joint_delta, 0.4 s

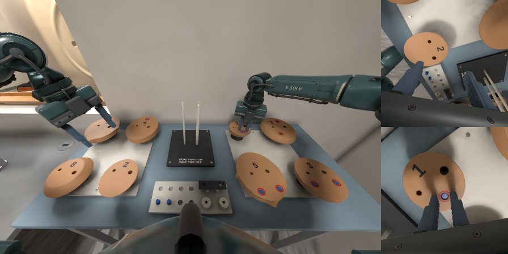R joints 104 36 -114 77 -75 77 -124, 552 -241 81, 0 0 -100, -34 -94 0, 20. L joints 115 70 -98 114 -65 90 -74, 386 264 207, 0 -26 -97, 86 -49 13, 70. Torso joints 329. Base. Head 0 40. Camera 115 0 458, 76 0 -65, 0 -100 0

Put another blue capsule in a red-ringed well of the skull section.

R537503513597502516591500 B500500500
